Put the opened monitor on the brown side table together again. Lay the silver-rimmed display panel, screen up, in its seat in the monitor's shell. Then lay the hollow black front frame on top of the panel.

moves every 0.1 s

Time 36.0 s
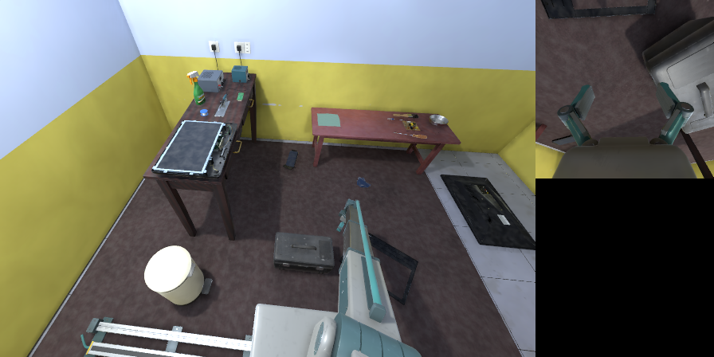C549 R627818424500600500438500422096e618746405 E506549

B500425501
B500424501
B500424500
B499425500
B499428500
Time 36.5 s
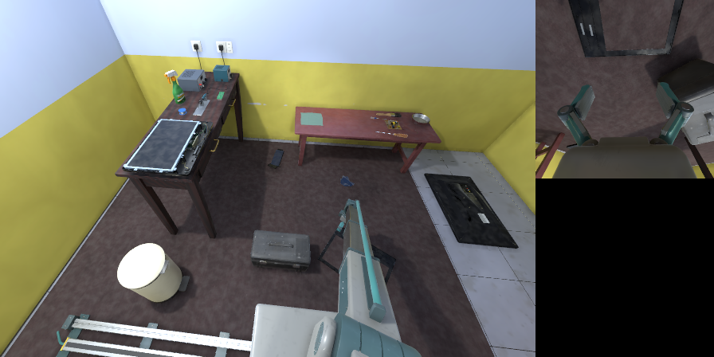C549 R627818424500600500438500422096e618746405 E506549

B500431500
B500434500
B500437500
B500442500
B500448500
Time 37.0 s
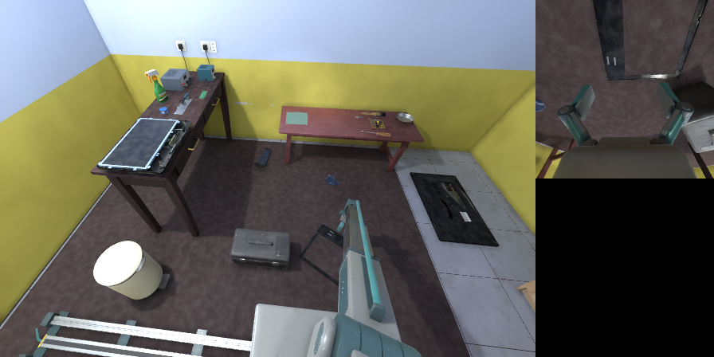C549 R626818424500600500438500422096e618746405 E506549

B499455500
B499461500
B500468500
R500500500 B501475500
B500483500
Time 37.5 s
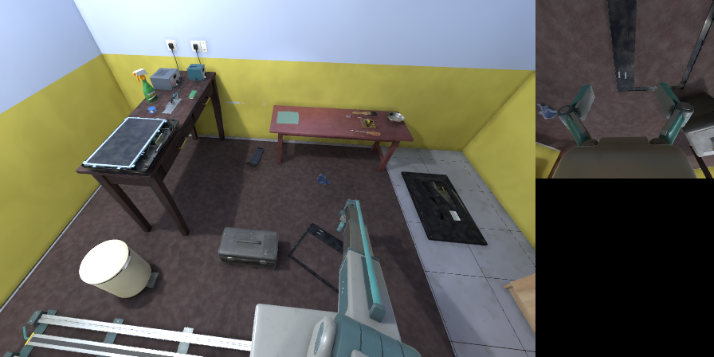C549 R626818424500600500438500422096e618747405 E506549

B499491500
hold
hold
hold
hold
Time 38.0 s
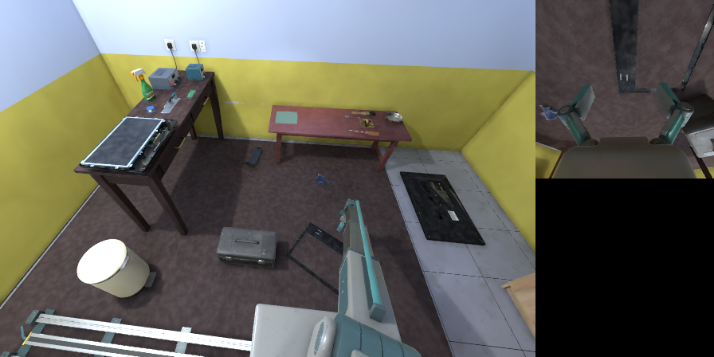C549 R627818424500600500438500422096e618746405 E506549

hold
hold
R500503500
R500508500e500508500
R500515500e500515500
R500522500e500522500
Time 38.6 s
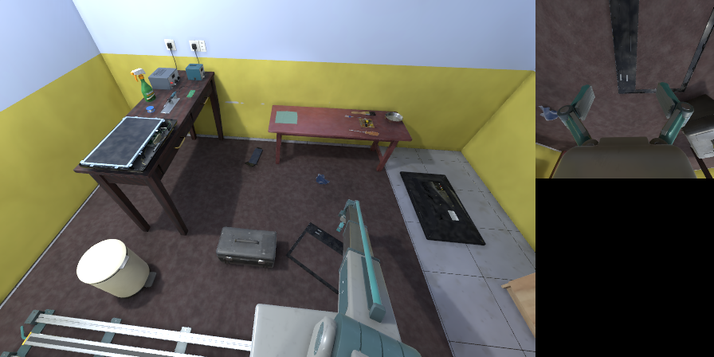C549 R627819424500600500438500422096e618748405 E506549

R500528500e500528500
R500533500e500533500
R500534500e500534500
R500534500e500534500
R500532500e500532500
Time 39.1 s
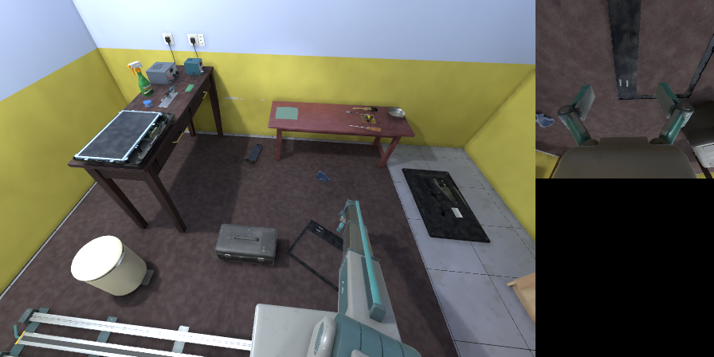C549 R627820424500600500438500422096e618749405 E506549

R500530500e500530500
R500530500e500530500
R500529500e500529500
R500530500e500530500
R500529500e500529500
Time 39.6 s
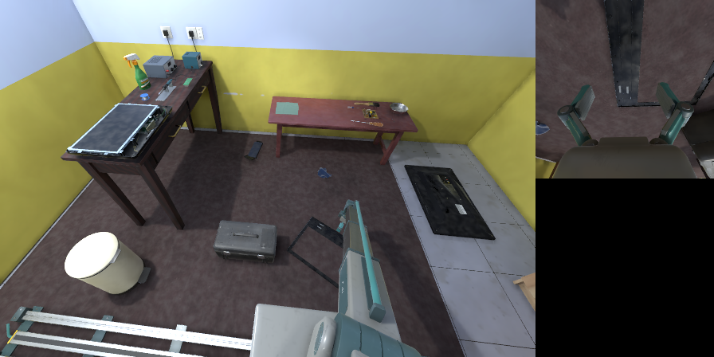C549 R627820424500600500438500422096e618748405 E506549

R500529500e500529500
R500528500e500528500
R500528500e500528500
R500528500e500528500
R500528500e500528500
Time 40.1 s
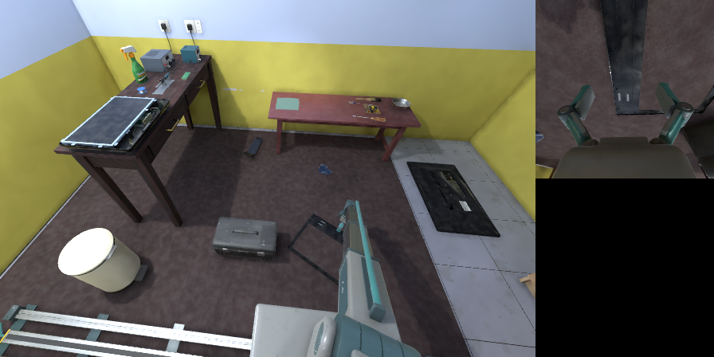C549 R627820424500600500438500422096e618748405 E506549

R500528500e500528500
R500527500e500528500
R500525500e500525500
R500520500e500521500
R500514500
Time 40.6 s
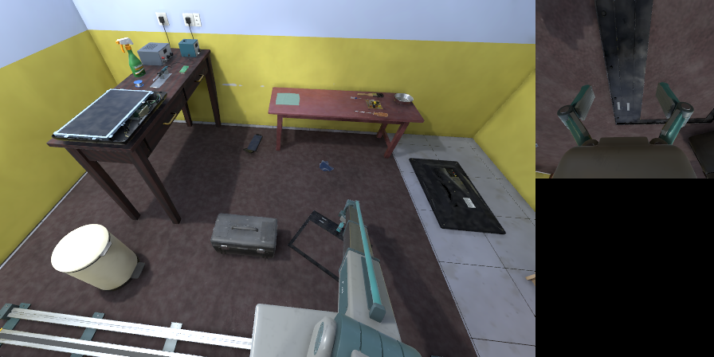C549 R627819424500600500438500422096e618747405 E506549

hold
hold
R500501500
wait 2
R500506500
R499514500
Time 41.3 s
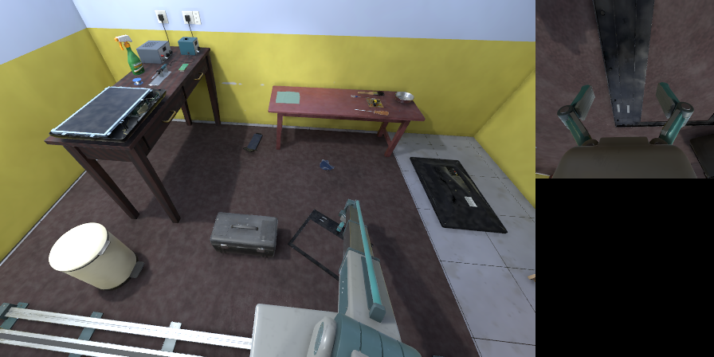C549 R627818424500600500438500422096e618747405 E506549

R499527499
R499536499
R499535499
R499528500
R499517500
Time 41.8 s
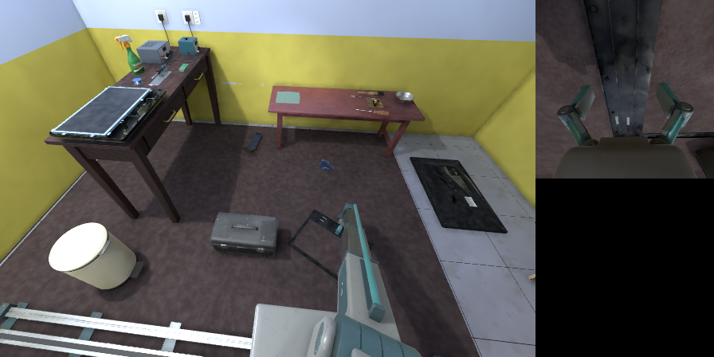C549 R626830424500600500438500422096e618757406 E506549

hold
R500503500
hold
hold
R500501500
R500504500
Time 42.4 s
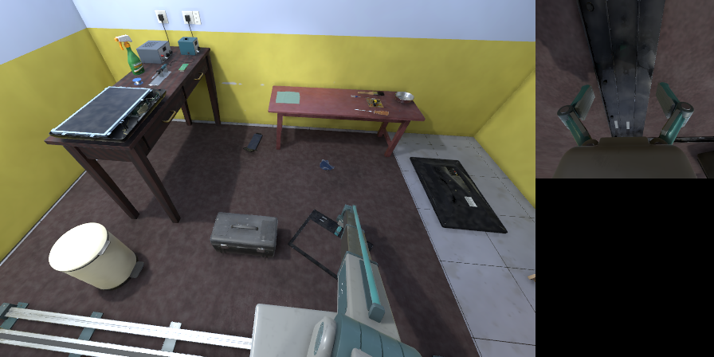C549 R626832424500600500438500422096e618760406 E506549

R500506499499501500500
R500508499
R500508499
R500508499
R500507500
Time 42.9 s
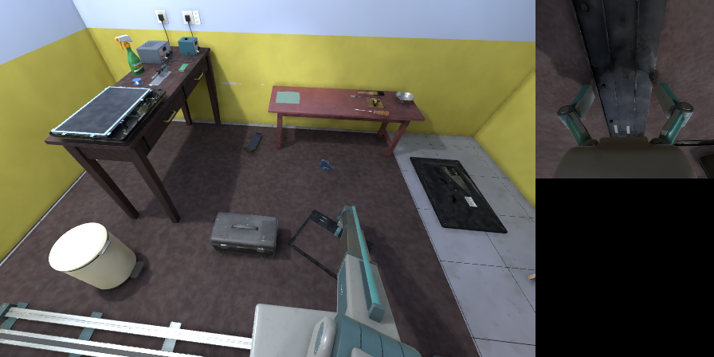C549 R626835423500600500437500422096e618762406 E506549

R500507500
R500507500
R500507500
R500507500
R500506500
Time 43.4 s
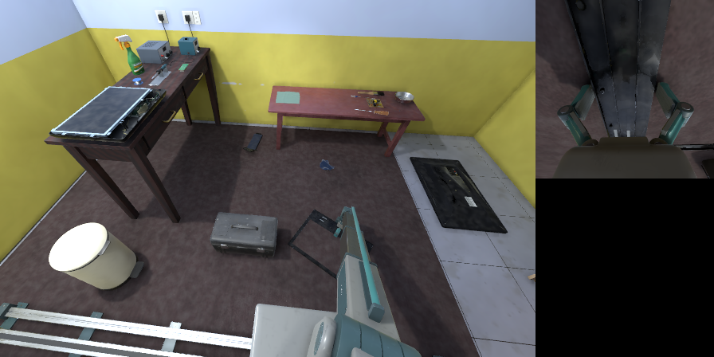C549 R626838423500600500437500422096e618765406 E506549

R500506500
R500505500
R500505500500500500460
R500500500500500500460
R500500500500500500490
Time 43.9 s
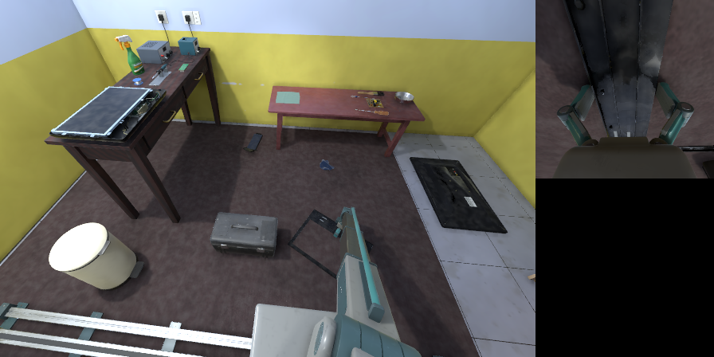C549 R626838424500600500437500422096e618766406 E506549

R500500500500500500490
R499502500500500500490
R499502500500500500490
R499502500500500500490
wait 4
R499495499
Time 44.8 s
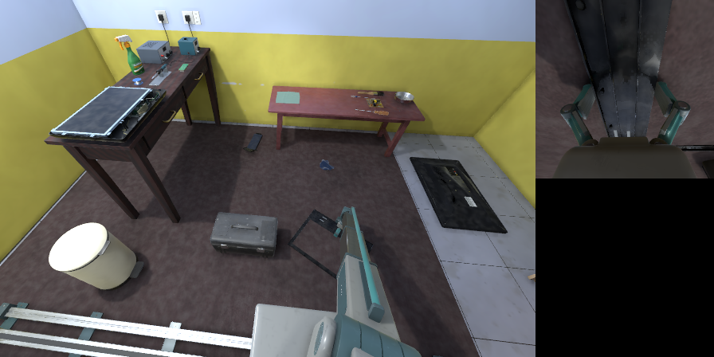C549 R626838424500600500437500422091e618765406 E506549

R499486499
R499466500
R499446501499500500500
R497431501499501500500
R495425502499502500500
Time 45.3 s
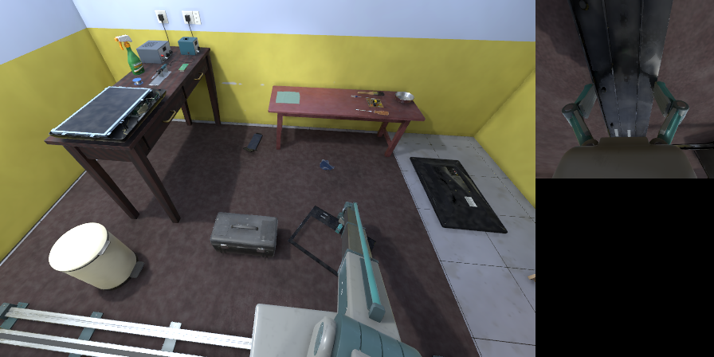C549 R626821424501600500437500422081e617752406 E506549

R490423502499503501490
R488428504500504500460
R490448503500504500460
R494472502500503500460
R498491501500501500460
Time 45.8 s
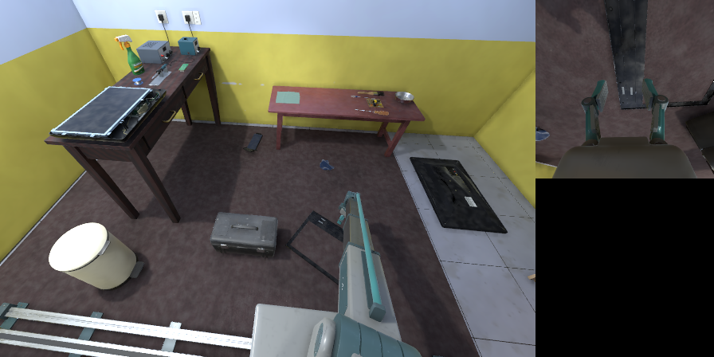C549 R622799425501600500434500425056e614729405 E506549

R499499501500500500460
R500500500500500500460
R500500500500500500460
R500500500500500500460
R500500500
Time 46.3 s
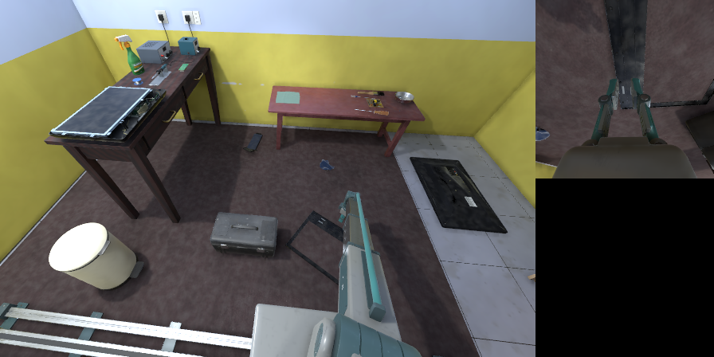C549 R622799425500600500433500425013e613729406 E506549

hold
hold
R501506499500500500540
R501513498500500500540
R501524496500499500540
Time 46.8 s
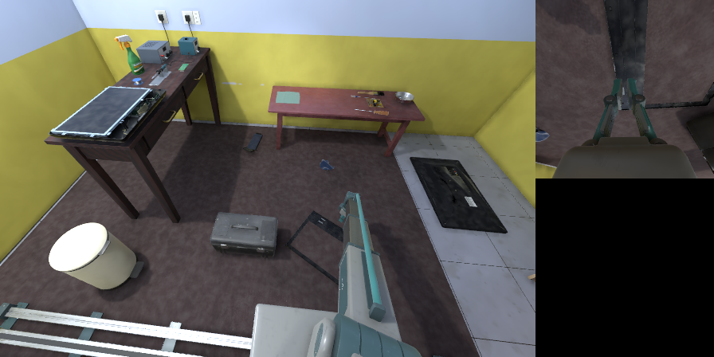C549 R622801424501600500433500425013e614730405 E506549

R501533495500499500540
R501539494500498500540
R501542495500499500540
R501543494500499500540
R501543494500499500534
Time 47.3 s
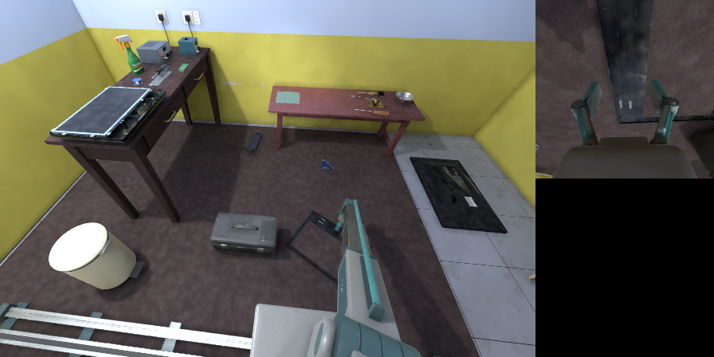C549 R623817422500600500435500424083e614743404 E506549

R501543494500498500500
R501542494
R501535496
R501527497500499500500
R500516498
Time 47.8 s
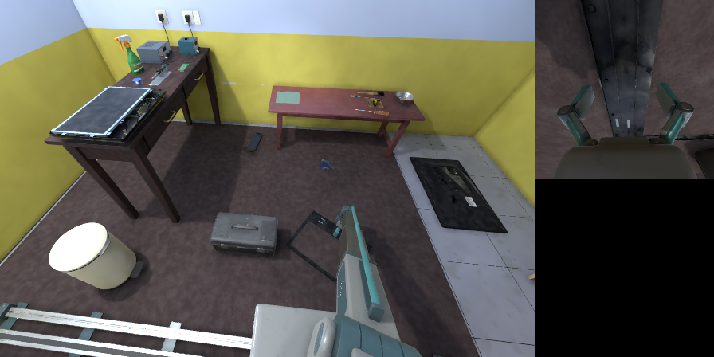C549 R623830420500600500436500423096e615758403 E506549

hold
hold
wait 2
R500502500
R500504499
R500506499501500501500
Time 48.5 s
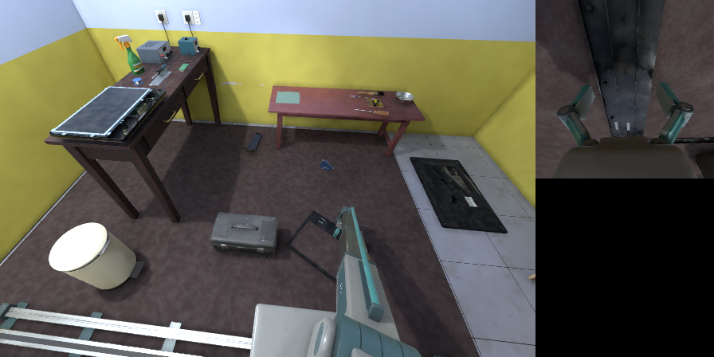C549 R623833420500600500436500423096e615760403 E506549

R500507499
R500507499
R500508499
R500507500
R500507500
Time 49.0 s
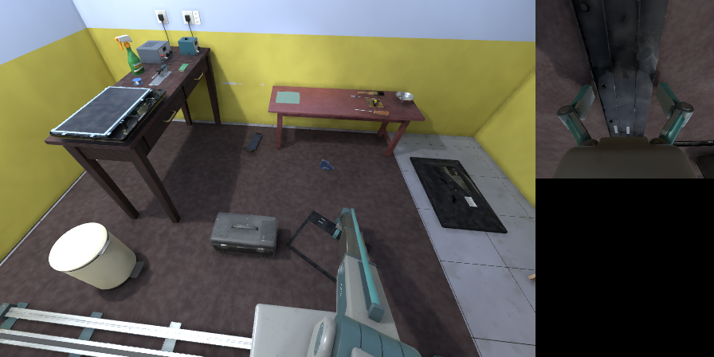C549 R623836420500600500436500423096e615763402 E506549

R500507500
R500507500
R500507500
R500506500
R500505500
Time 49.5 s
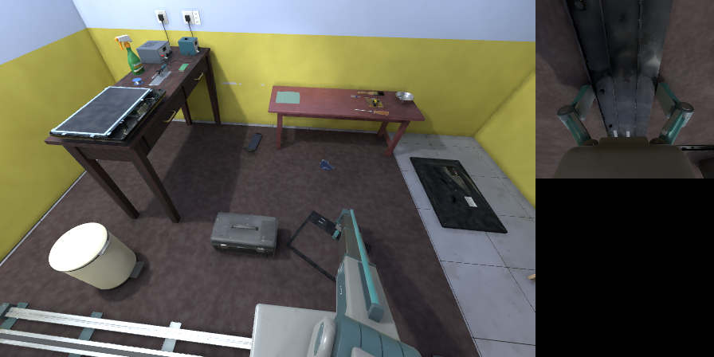C549 R623838420499600500436500423096e615765402 E506549

R500504500
R500505500500500500490
R500500500500500500490
R500500500500500500490
hold
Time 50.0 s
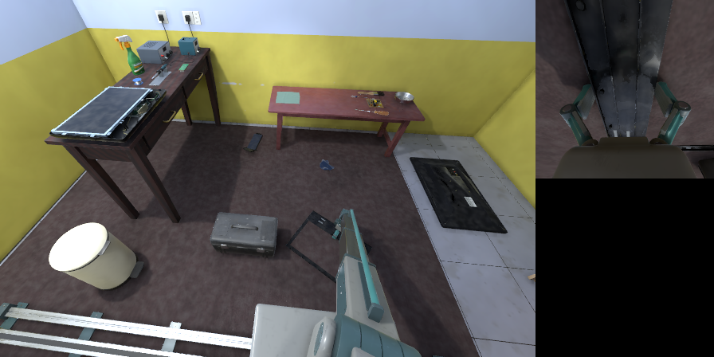C549 R623838420500600500436500423092e615765402 E506549

R500502500500500500490
R500502500500500500490
R500502500500500500490
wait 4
R500493500
R500482500
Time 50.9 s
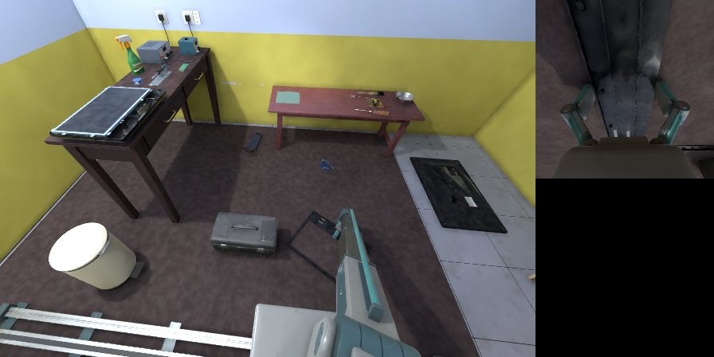C549 R623838420500600500436500423091e615765402 E506549

R500459500
R499438500
R499423500499501500500
R500416500500503500500
R500414500499504500500
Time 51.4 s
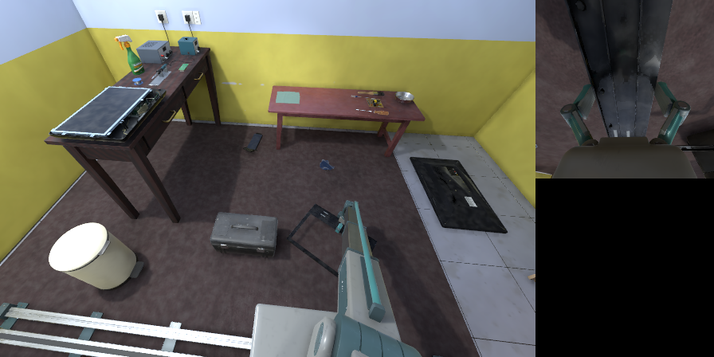C549 R623812420500600501435501424091e614744401 E506549

R500413500500506501500
R500413500500506501500
R500413500500507501500
R500414499499506500500
R500414499499506500500
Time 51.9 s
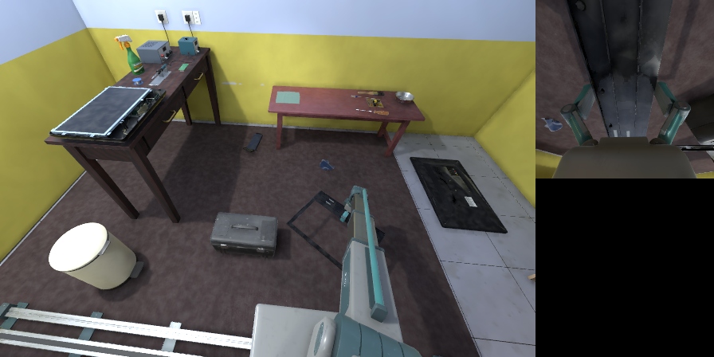C549 R623778420500600500429500430091e614712400 E506549

R499414500499506500500
R499414500500507500500
R500413500500507500500
R500413500500506500500
R500413500500506501500
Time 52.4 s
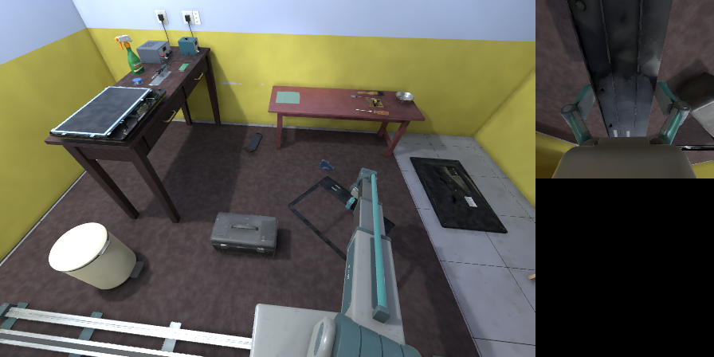C549 R623743420500600500423501436091e613681398 E506549

R500414500500506501500
R500414500500507501500
R500414500500507500500
R500414500500507500500
R500414500499506500500
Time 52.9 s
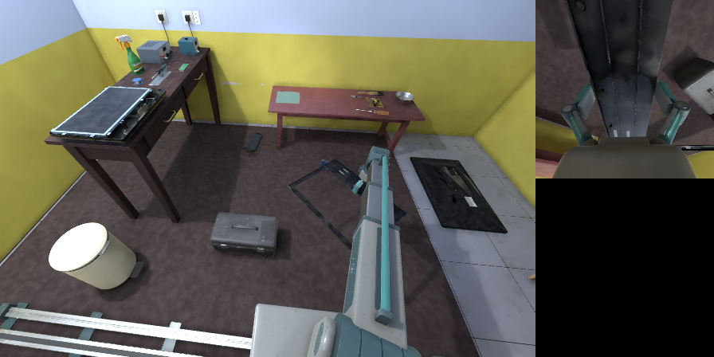C549 R623709420500600501417500444091e613651397 E506549

R500414500499506500500
R499414500499506500500
R499414500500506500500
R499414500500507501500
R499415500500507501500
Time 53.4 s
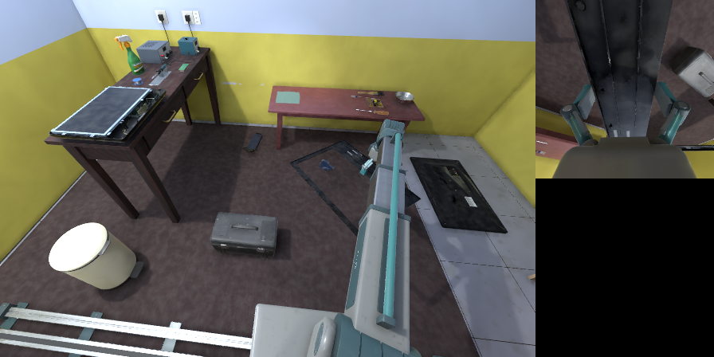C549 R623675420500600500412500452091e612621397 E506549

R497417501500507501500
R492422502500506500500
R487427504500506500500
R479435506500506500500
R473442509500507501500
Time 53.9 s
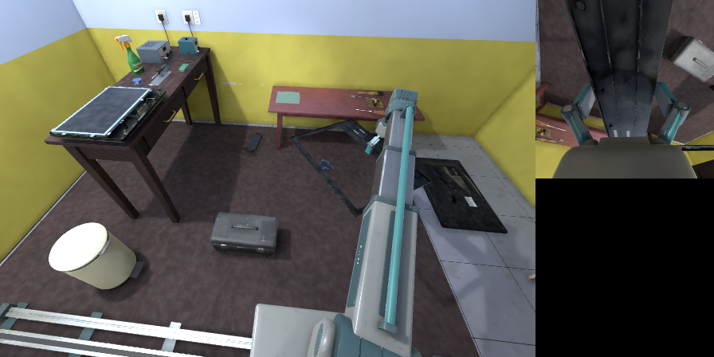C549 R618645421501600500408501460091e609594398 E506549

R464451511499507501500
R457459514499506501500
R449467516499506500500
R442474518500506500500
R435482520500506501500
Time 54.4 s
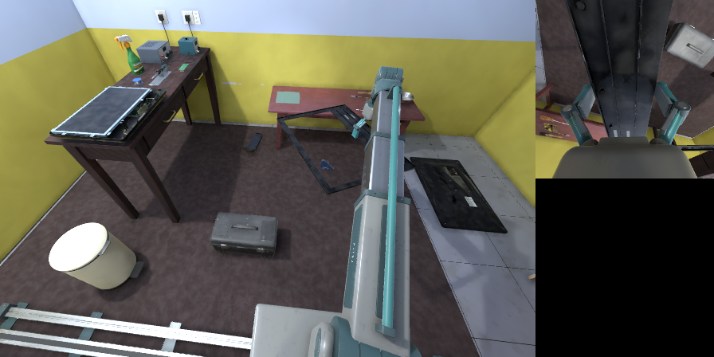C549 R600630427501600500405501469091e594580404 E506549

R429488522500506501500
R424493524500506501500
R420497526500506501500
R419498526500506501500
R418499526500506501500
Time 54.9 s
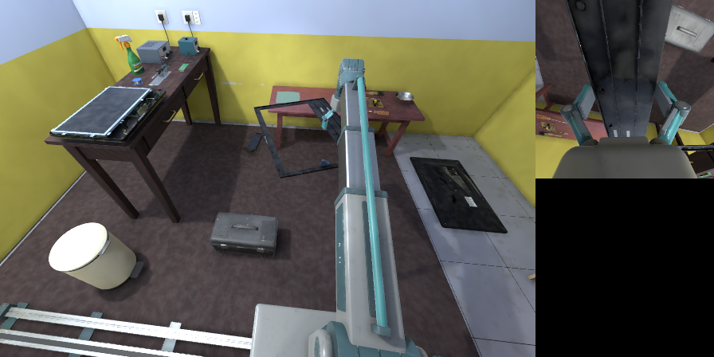C549 R572628436501600500403501477091e568577412 E506549

R418499526500506501500
R417500526500506501500
R418500526500506501500
R418500526500506501500
R418499526500506501500
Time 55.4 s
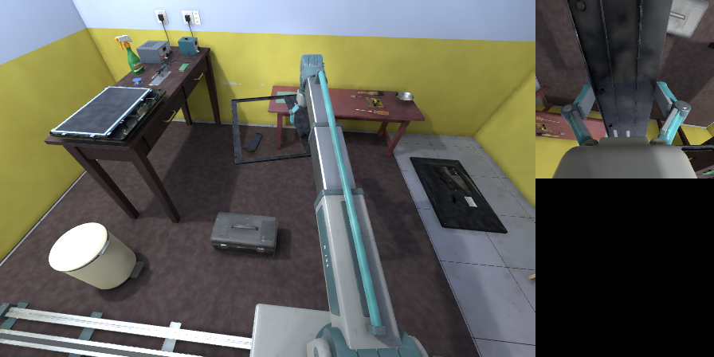C549 R537628448501600500401501487091e540577423 E506549

R417499526500506501500
R417499526500506501500
R417499526500506502500
R417499526500506502500
R418499526500506501500
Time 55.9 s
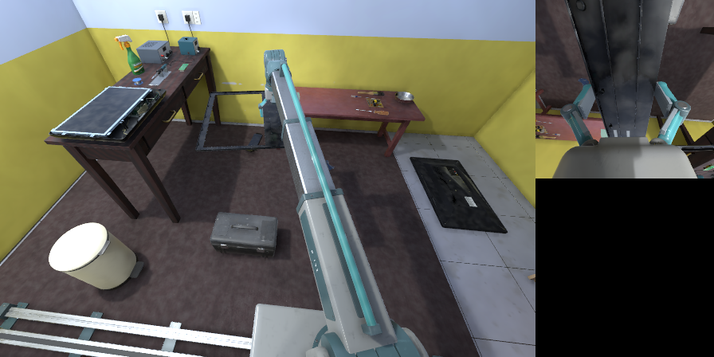C549 R504628458501600499400501496091e511577434 E506549

R418499526500506501500
R418499526500506501500
R417499526501506501500
R418499525501506501500
R420499524500506501500
